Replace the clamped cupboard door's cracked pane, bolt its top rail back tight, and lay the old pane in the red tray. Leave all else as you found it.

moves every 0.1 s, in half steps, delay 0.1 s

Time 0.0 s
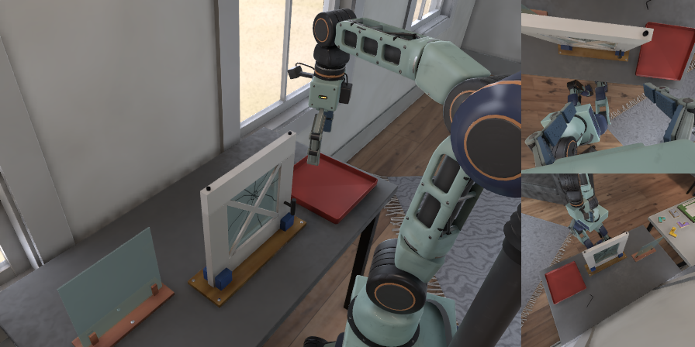C538 R539634452500600499531500595138e583566376

hold
R500496500
R500486500e500486500
R500472500e500470500
R500460500e500460500
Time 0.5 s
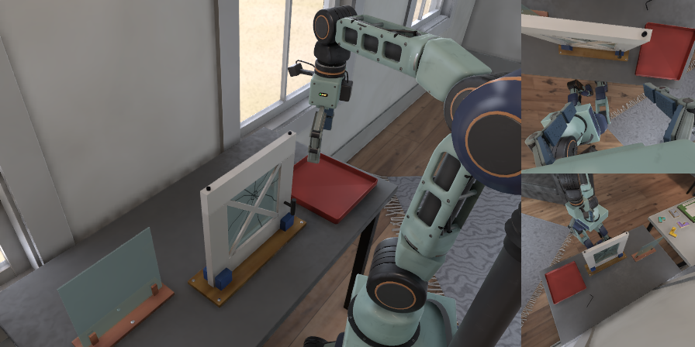C538 R539631452500600499531500595138e583563376

R500452500e500458500
R500450500e500458500
R500456500e500458500
R500456500e500458500
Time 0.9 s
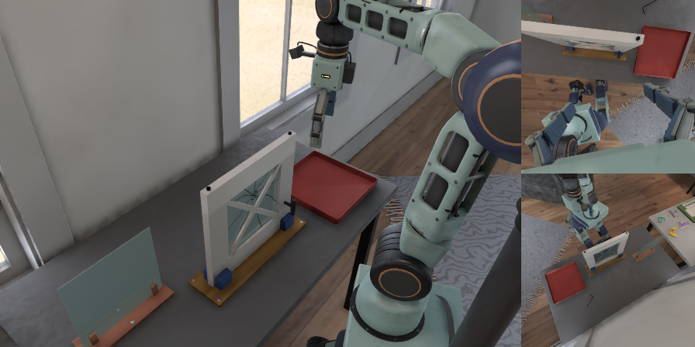C538 R539620452500600499531500595138e583554376

R500458500e500458500
R500460500e500458500
R500462500e500458500
R500460500e500458500
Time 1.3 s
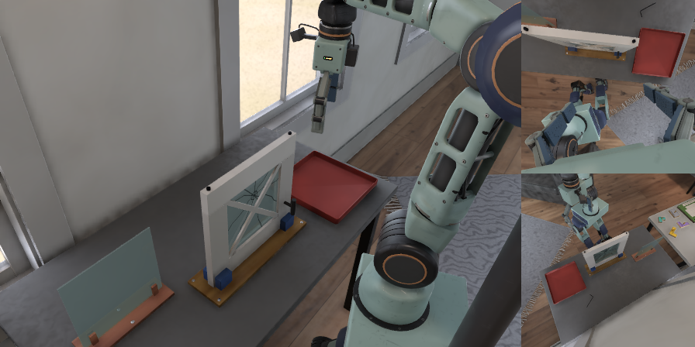C538 R539611452500600499531500595138e583545376

R500458500e498458500
R500458500e500458500
R500460500e500460500
R500466500e500460500
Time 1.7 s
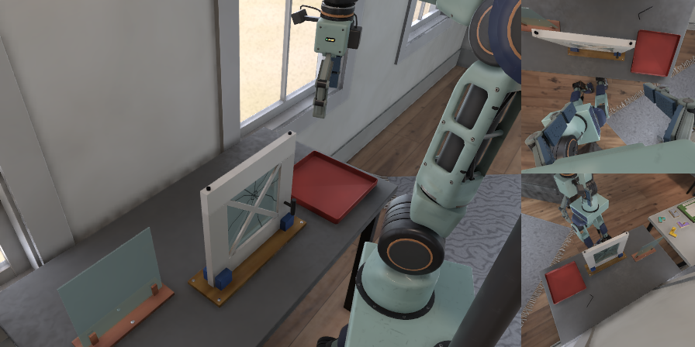C538 R539602452500600499531500595138e583536376

R500478500e500466500
Re500482500
hold
hold
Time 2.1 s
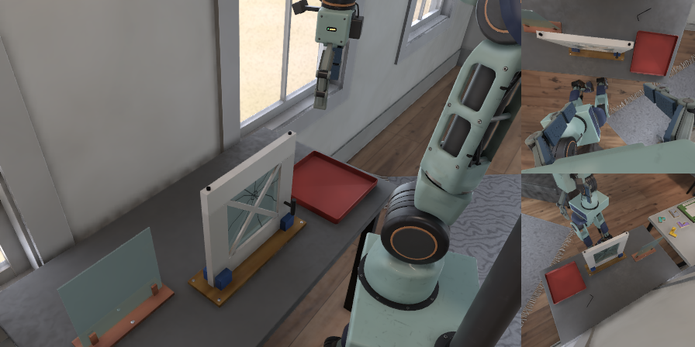C538 R539599452501600499531500595138e583531376

hold
R498500500
R493506497
R485516495
R472530492
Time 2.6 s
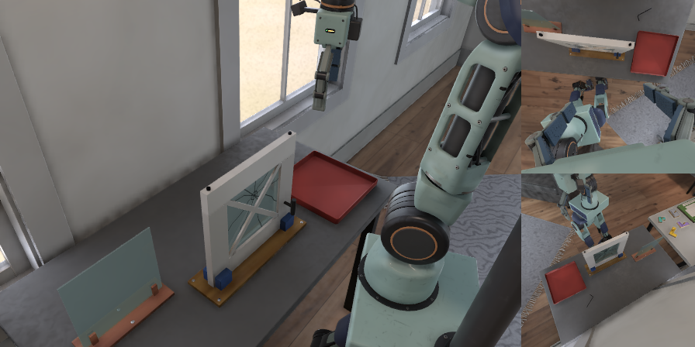C538 R537601451500600499531500595138e582531376

R459546489
R447560483
R437570481500500500495
R430570478500504502500
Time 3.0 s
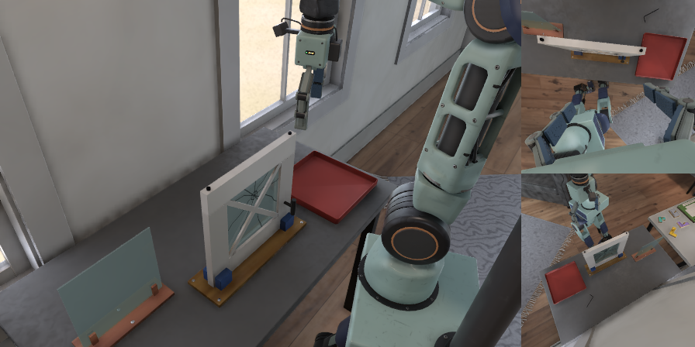C538 R526614448501600499531500595138e577530378

R423564476500510502480
R416550473500518502500
R410538472500526502473
R412522472500532502500
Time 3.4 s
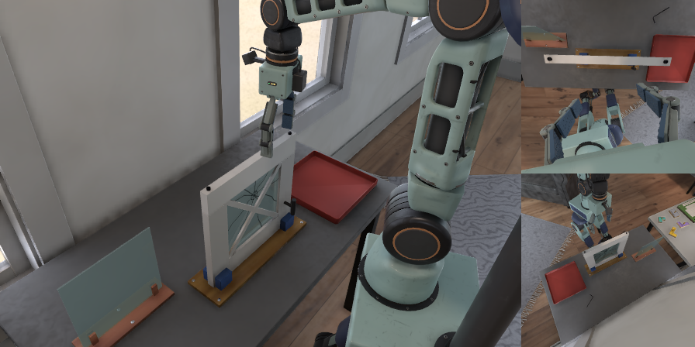C538 R508625442501600499543500590112e566531381

R417512475500536502470
R419506475500536502500
R419504475500536502471
R421504476500536502500
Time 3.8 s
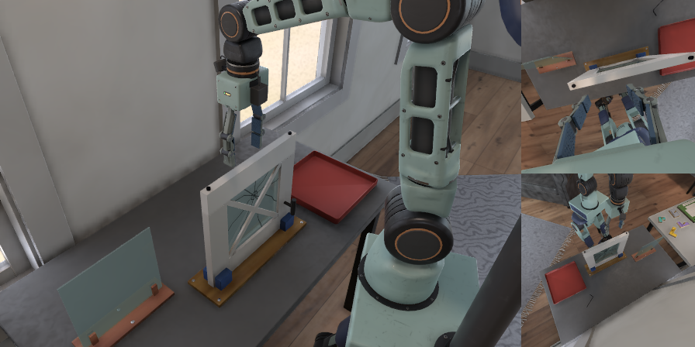C538 R490627436501600500566500575076e555532383

R421504476500536502470
R421504476500536502500
R423502476500536502477
R427502477498534502500
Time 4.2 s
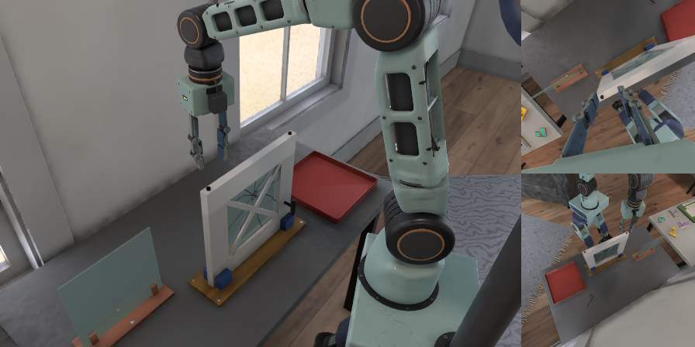C538 R473628431501600500584499554040e543535383

R436504479498530502486
R454504487500520502500
R472502492500512502500
R487498497
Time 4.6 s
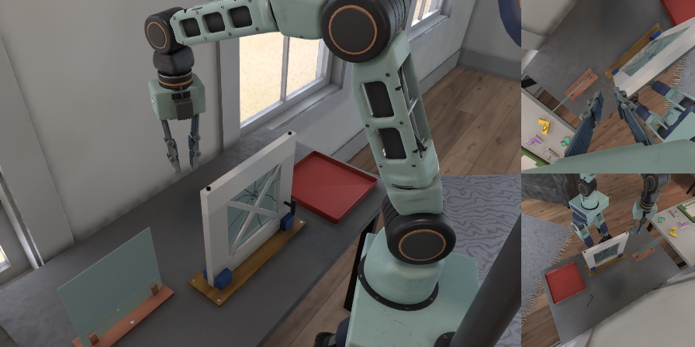C538 R462629427500600500592500539026e535538383

R498500498500502500500
hold
hold
B499500500
B490499500
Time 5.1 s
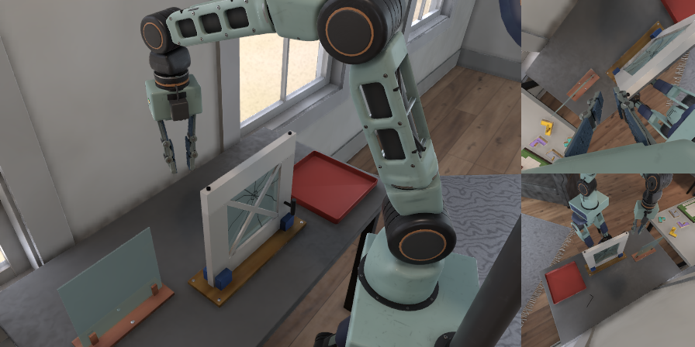C538 R461629427500600500592500538026e535538383

B477497500
B466496500
B466496500
B477498500
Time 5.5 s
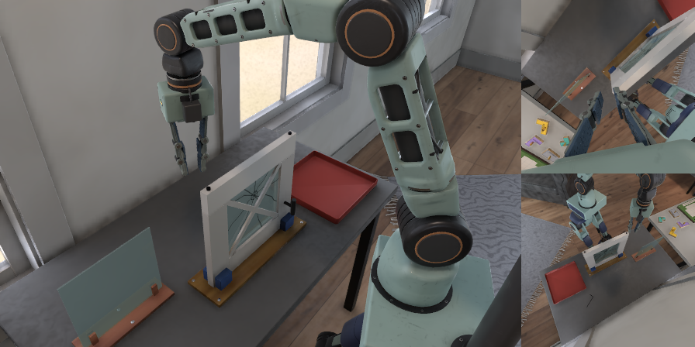C538 R472629425500600500592500538026e547538381

R496502501
hold
hold
hold
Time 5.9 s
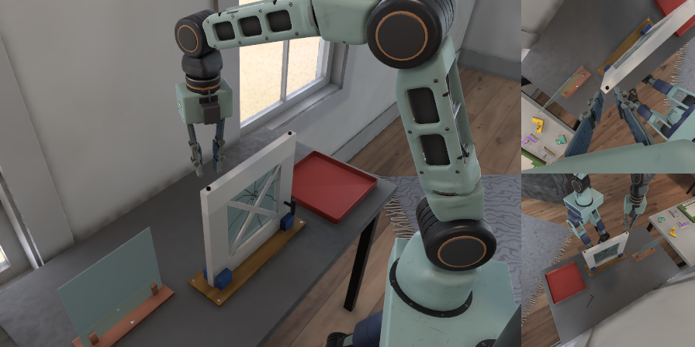C538 R475629424500600500592500538026e549538380

hold
hold
R500510500500500500497
R500520500500500500492
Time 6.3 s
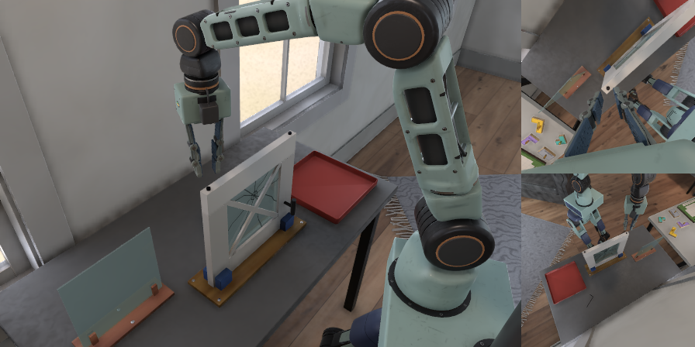C538 R475629424500600500592500538026e548538380

R500534498
R500544498
R500538498
R500524498
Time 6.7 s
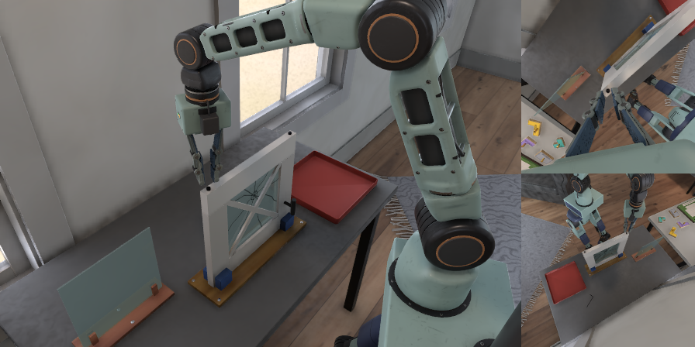C538 R476637424500600500592500538018e546539380

R500512500
hold
hold
hold
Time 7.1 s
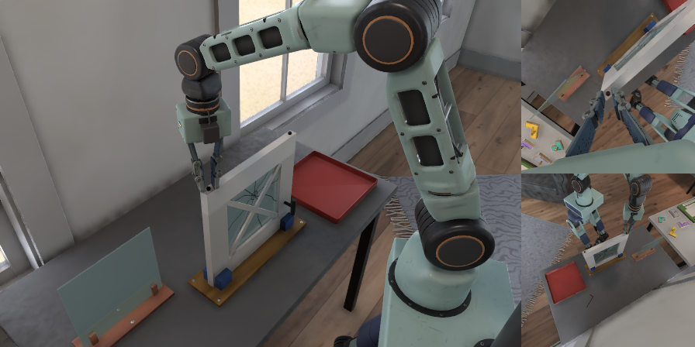C538 R476639424500600500592500538018e546539381

R500502500
R500506500
R500508500
R500510500
R500510500
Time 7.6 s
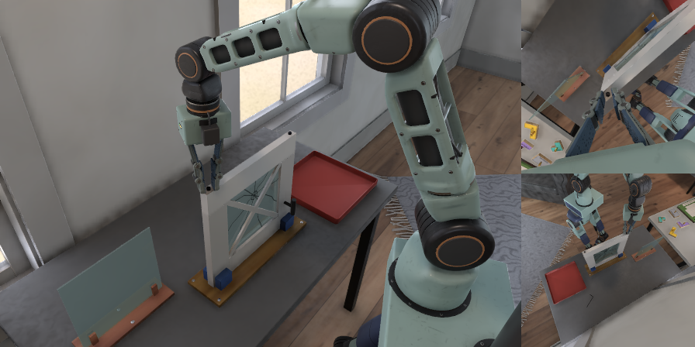C538 R476641424500600500592500538018e545540381

R500500500
hold
hold
hold
hold
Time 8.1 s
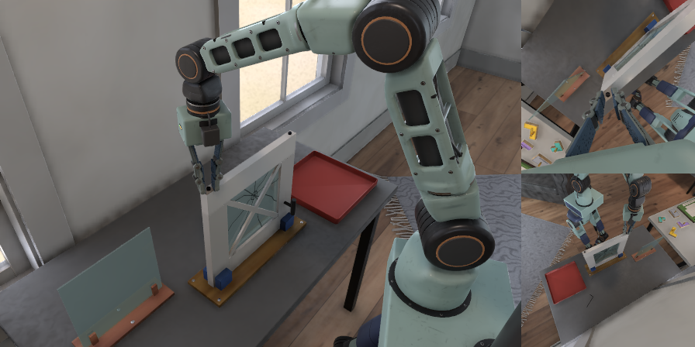C538 R476641424500600500592500538018e545540381

hold
R498500500500500500482
hold
hold
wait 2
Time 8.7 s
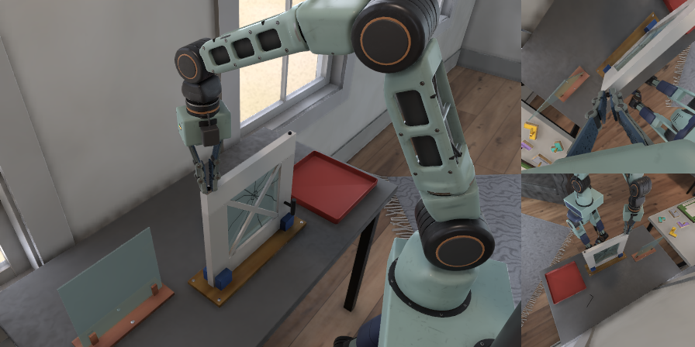C538 R475641424500600500592500538009e545540381

hold
hold
R500500500500484500500
R500500500500458500500
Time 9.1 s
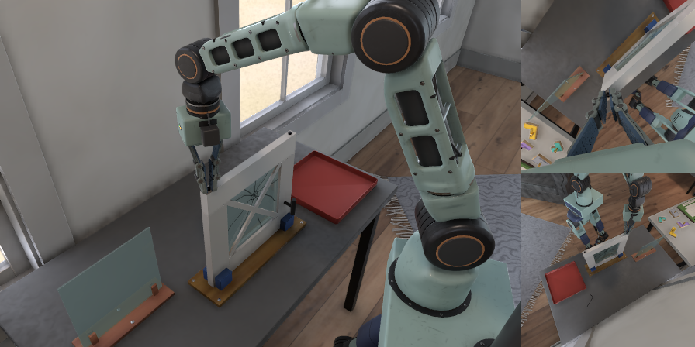C538 R475641424500600500592500539008e545540381

R500500500500442500500
R500500500500438500500
R500500500500440500500
R500500500500440500500
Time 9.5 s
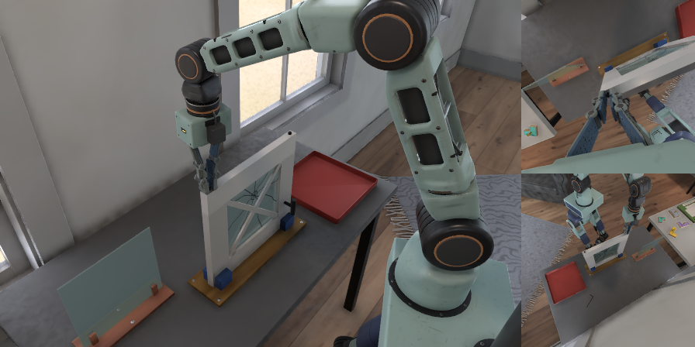C538 R475641424500600500567500574008e546539383

R500500500500454500500
hold
hold
R500500500500500500510
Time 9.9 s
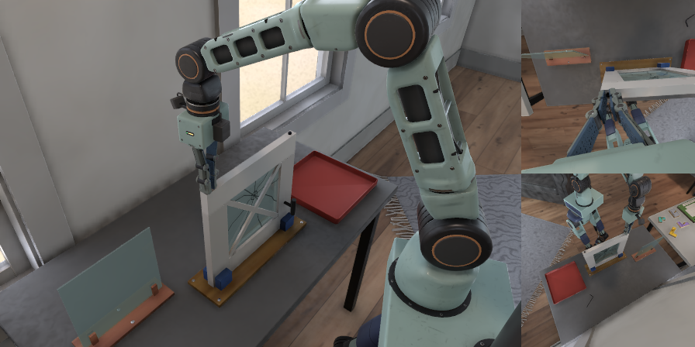C538 R475641424500600500546500589008e547539384

R500500500500500500509
hold
hold
hold
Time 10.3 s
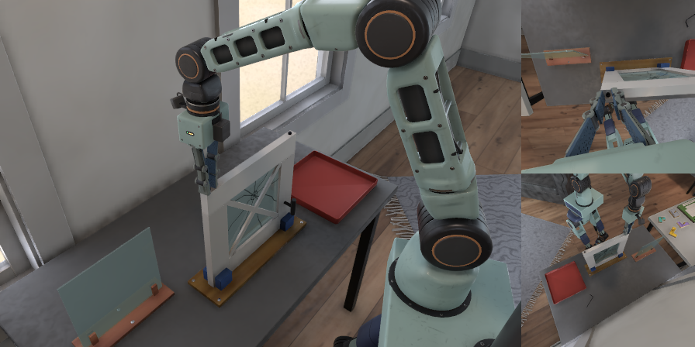C538 R475641424500600500546500589018e547539384

R505500495
R516498488
R515498484
R503498485
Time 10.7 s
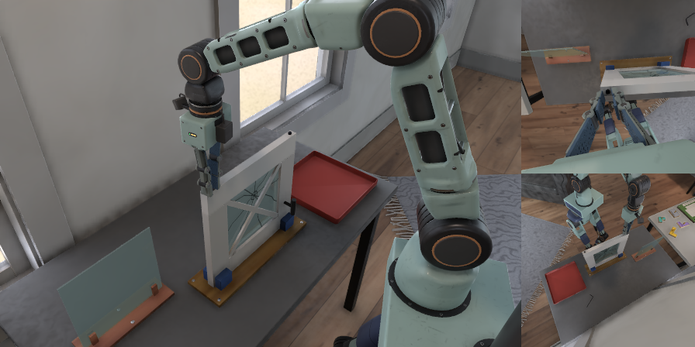C538 R478641422500600500546500589018e549538382

R488500492
R473502500
R462502506
R459502511
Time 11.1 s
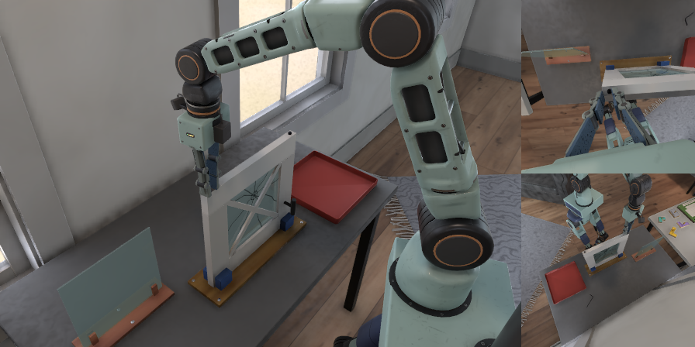C538 R475641423501600500547499588019e546540383

R475500516
R500502520
R524502517
R534498505
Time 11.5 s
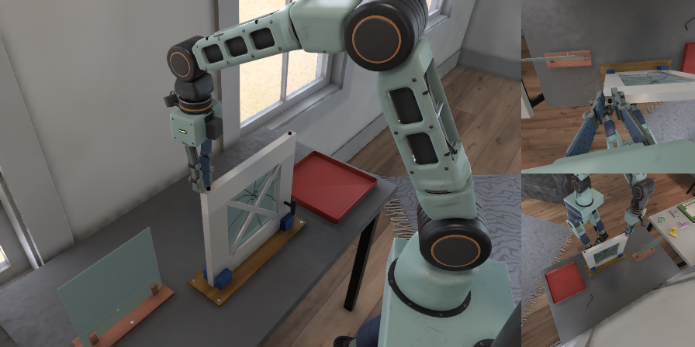C538 R473641426500600500546501589019e545540385

R537498492
R541500489
R523500485
R498500480502500498500
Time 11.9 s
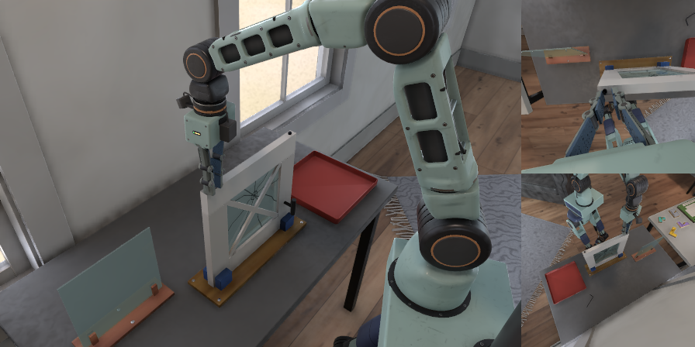C538 R480641423499600500546501589018e550538383

R471500482
R464500494
R462500506
R459500511
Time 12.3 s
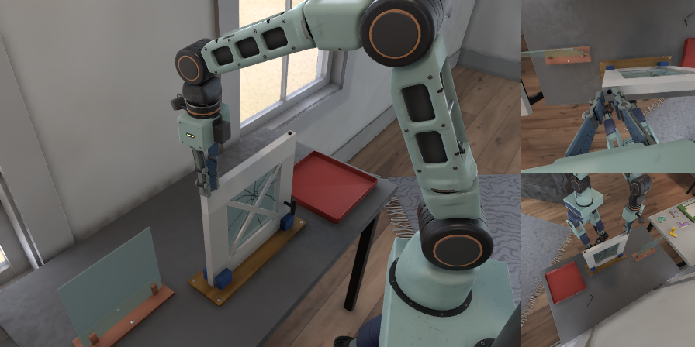C538 R474641423501600500547499588019e546540383

R477500515
R502500520
R527500519
R534498505
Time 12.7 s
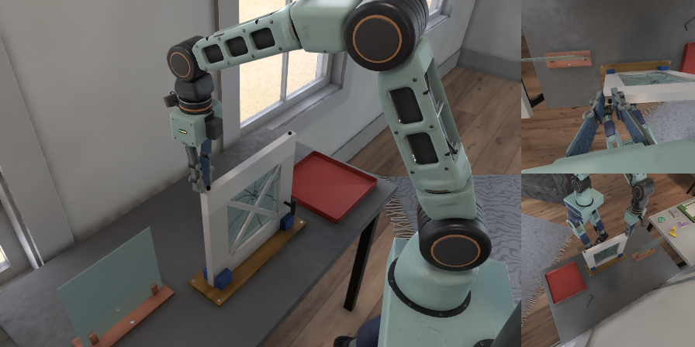C538 R473641426500600500546500589019e545540385

R539500492
R541500489
R525500484
R498502480
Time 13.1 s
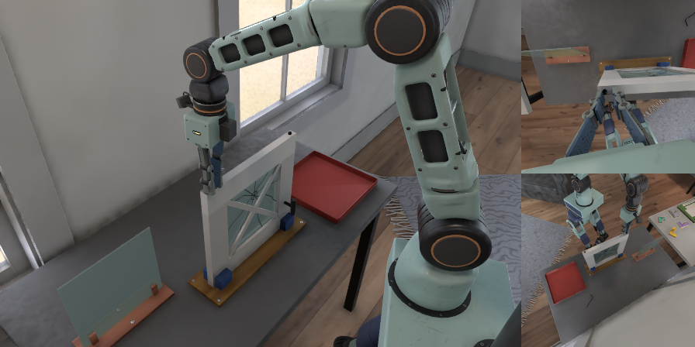C538 R480641423500600500546500589018e551538383

R473500481
R464500494
R462500506
R459502511
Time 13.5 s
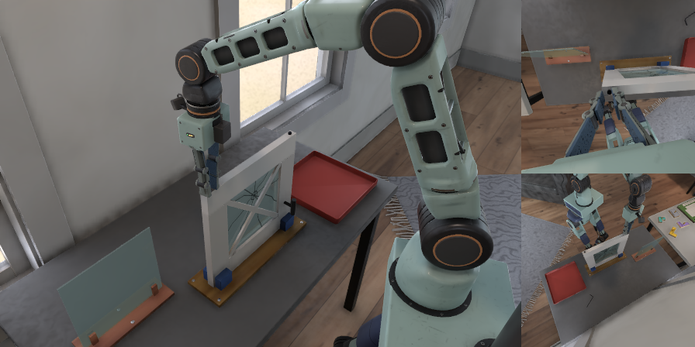C538 R475641423501600500547499588019e546540383

R472502510
R492502510
R516500507
R528498498
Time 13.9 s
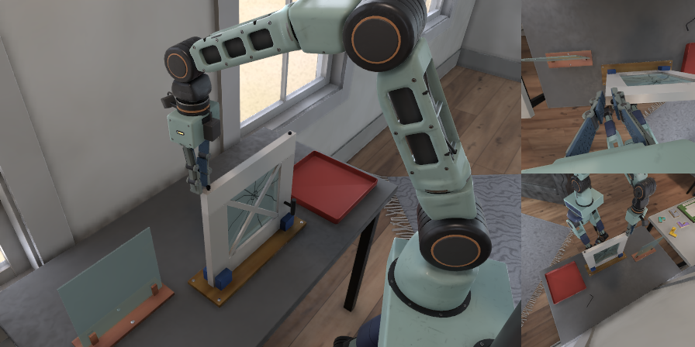C538 R472641425500600500546500589018e544541385

R523500491
R509500494
hold
hold
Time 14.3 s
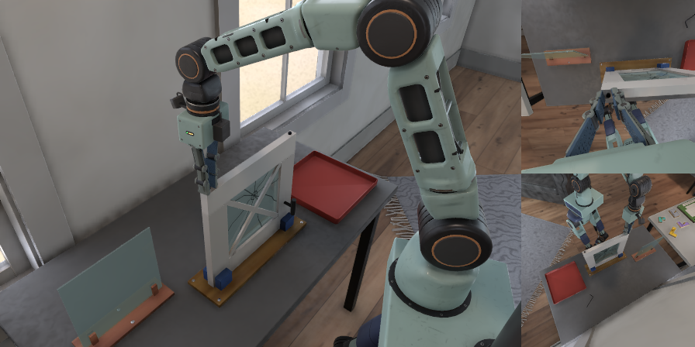C538 R475641424500600500546500589018e547539384

R510500492
R517500486
R511500483
R497500486
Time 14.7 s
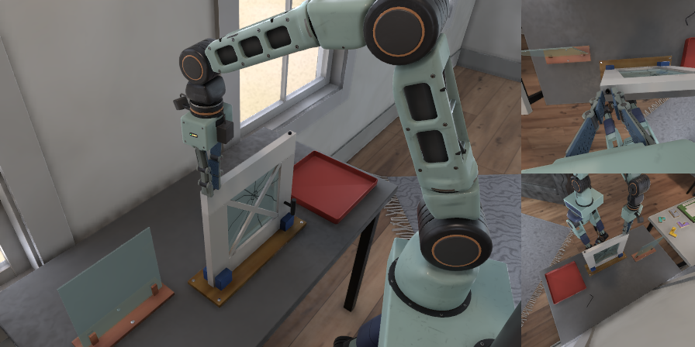C538 R478641422500600500546500589018e549538383

R483502496
R470502502
R459500509
R462500512
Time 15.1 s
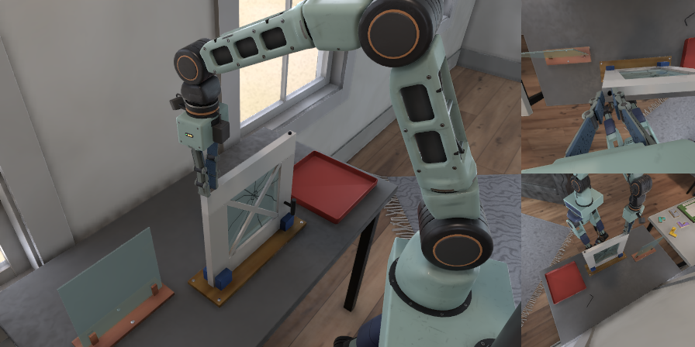C538 R474641423501600501547499588019e545540384

R487500517
R516500519
R532498516
R533500499
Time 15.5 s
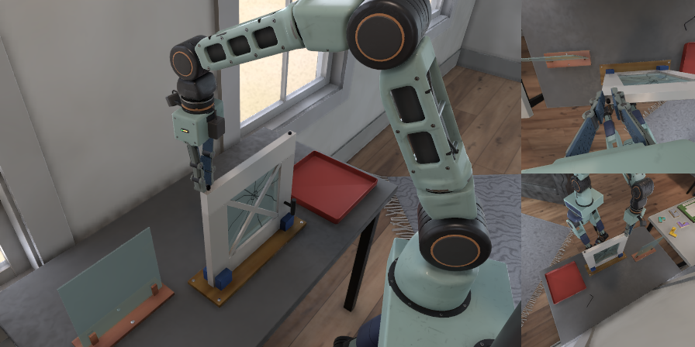C538 R474641426500600499546501589019e546540385

R537500492
R535500490
R516500490
R496500491
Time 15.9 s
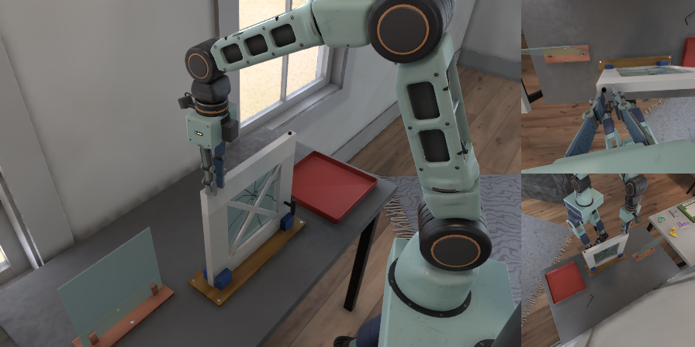C538 R480641424500600500546500589018e551537383

R476500495
R473500508
R482502510
hold
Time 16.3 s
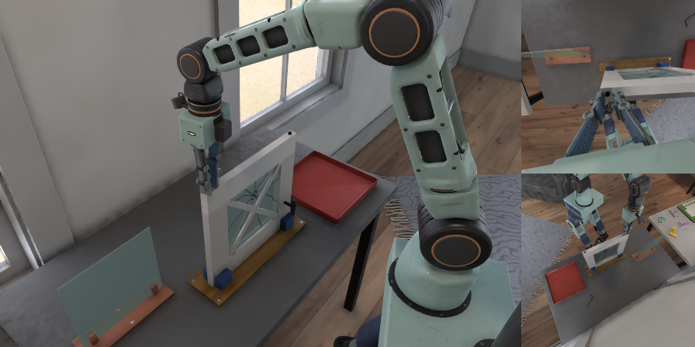C538 R475641424500600500546500589018e547539384

hold
hold
R500490500500500500504
R503482503500502500508
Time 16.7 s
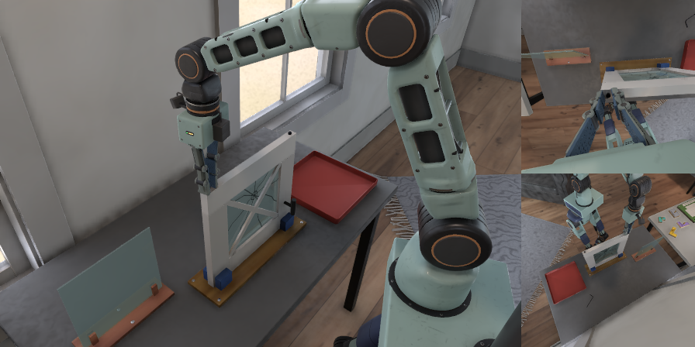C538 R475640424500600500546500589018e547539384

R511476514500508500500
R522476528500518500500
R536484541500526500500
R544496552500532500500
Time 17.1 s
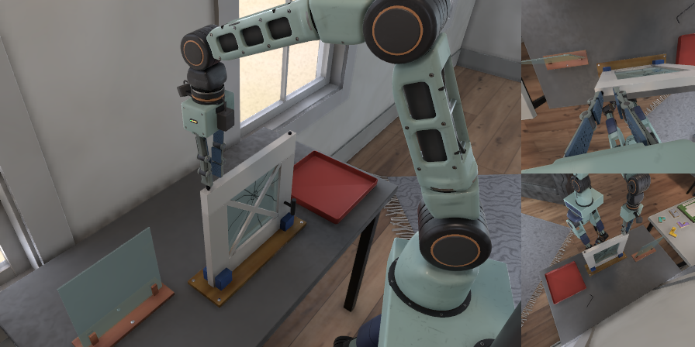C538 R480635430500600500557500582026e550538384

R547502555500534500500
R547502557500536500500
R547502555500536500500
R545502556500536500500
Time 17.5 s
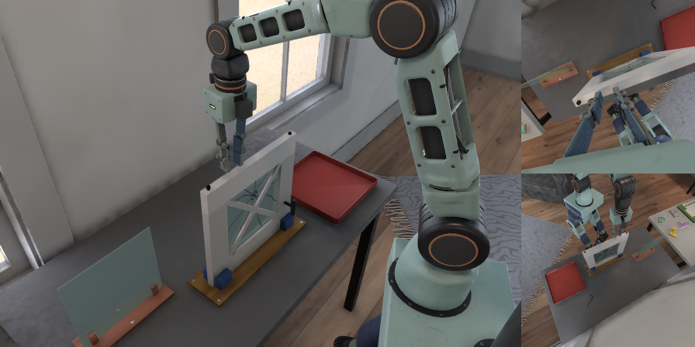C538 R490636442500600500577500564026e553537387

R545502556500534500500
R547502557502534500500
R547502555502534500500
R547500555500536500500
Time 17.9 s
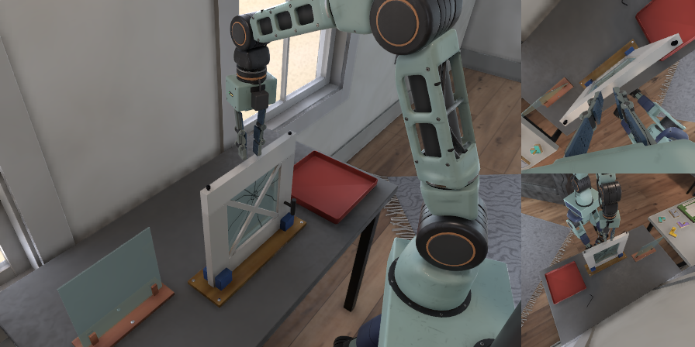C538 R500636454500600500591500542026e554538390

R545500556500536500500
R545502556500534500500e489508515
R547502555500534500500
R547502555502534500500
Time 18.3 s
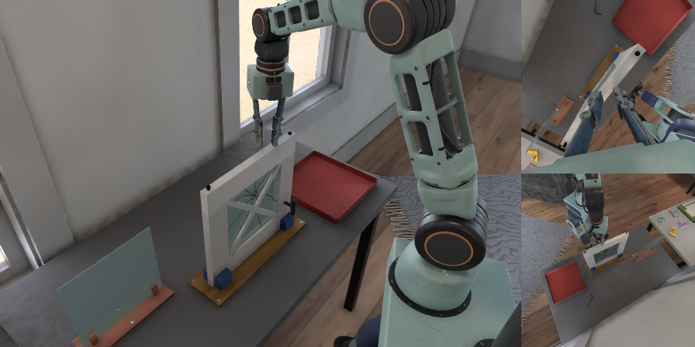C538 R510636467499600500599501516026e552539394

R547502555502534498500
R544500554500534500500
R542502552500532500500
R539502547502528500500
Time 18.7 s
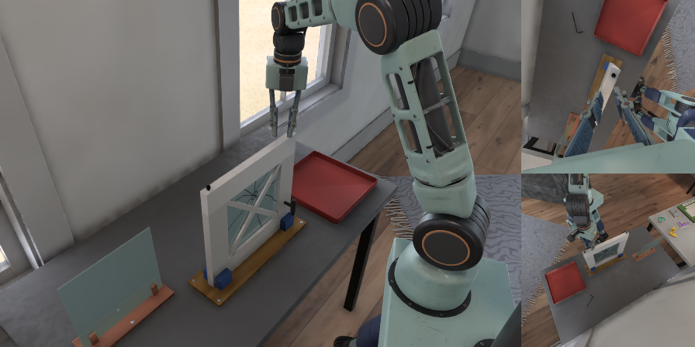C538 R520637479500600500600500490026e550542400

R528502533502520500500
R516500519500514500500
R508500509
hold
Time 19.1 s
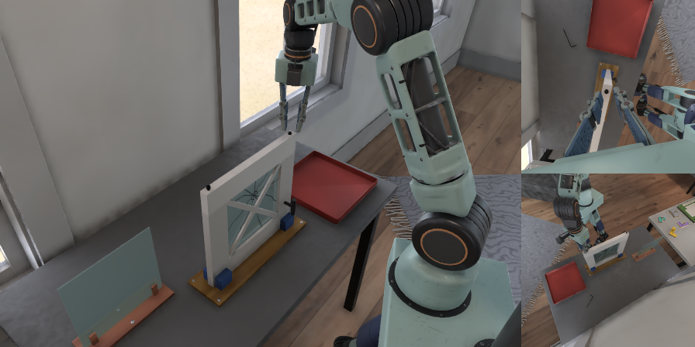C538 R524637484500600500598500479026e550543403

hold
hold
R494506501500500500492
R492514502
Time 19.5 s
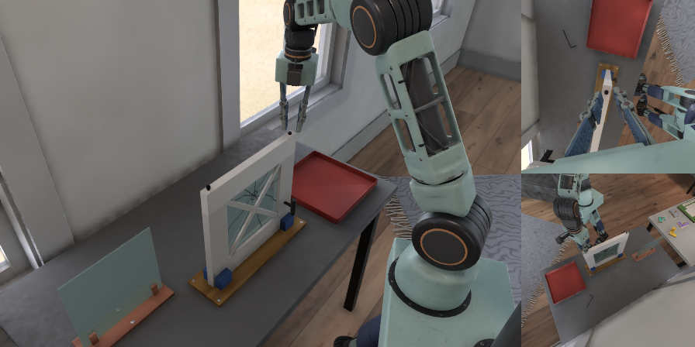C538 R524637484500600500598500479024e549543403

R494518501
R498518500
R500512500
hold
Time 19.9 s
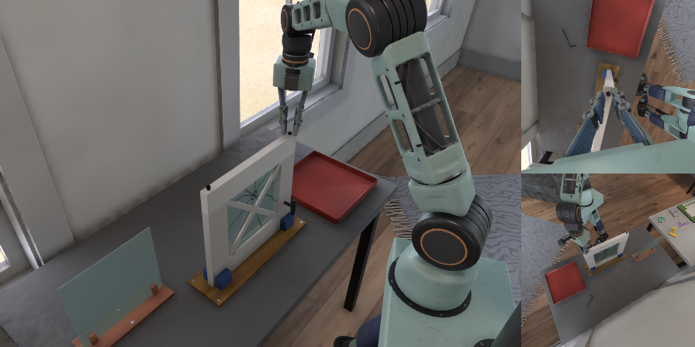C538 R523641484500600500598500479018e548544404

hold
R500500500500500500482
hold
hold
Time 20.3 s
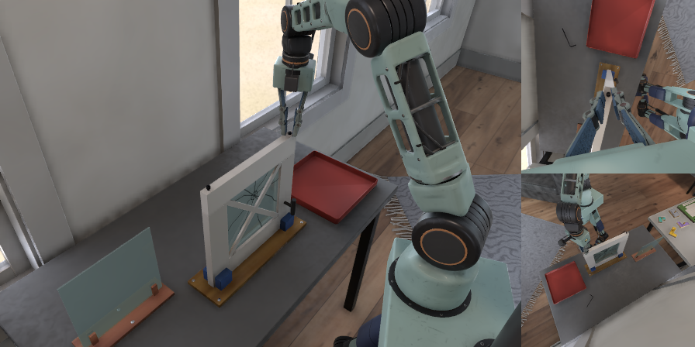C538 R523641484500600500598500479009e548544404

hold
hold
hold
R498498500502496500500
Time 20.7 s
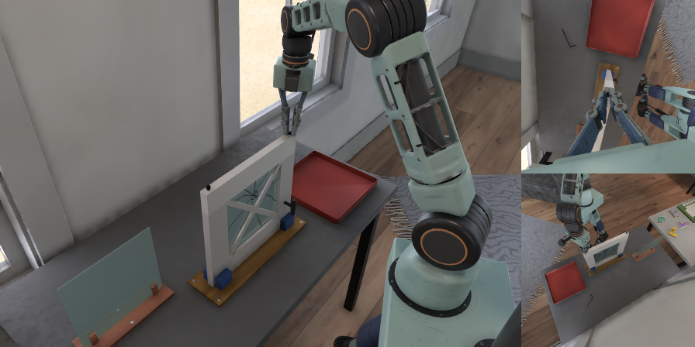C538 R523641484500600500598500479008e548544404

R498498500502474500500
R498498500500450500500
R498498500500440500500
R498498500500438500500
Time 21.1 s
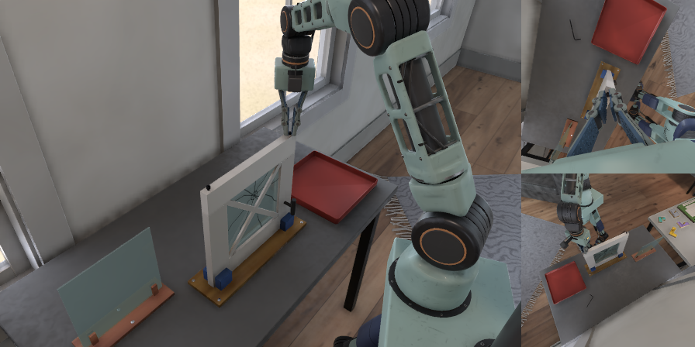C538 R523641484501600500600499509008e550544405

R498500500500438500500
R498500500500442500500
R498500500500464500500
hold
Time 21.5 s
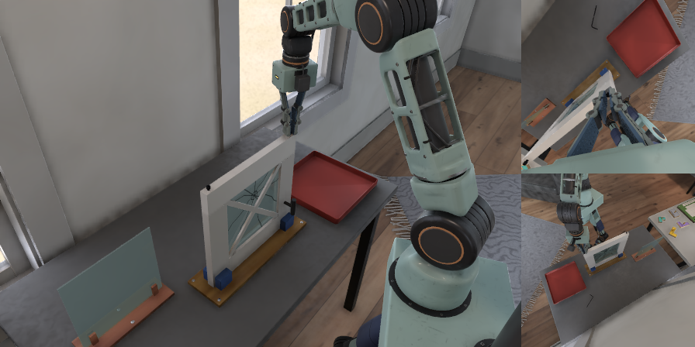C538 R523641484500600500589500546008e552543406

hold
R498500500500500500510
hold
hold
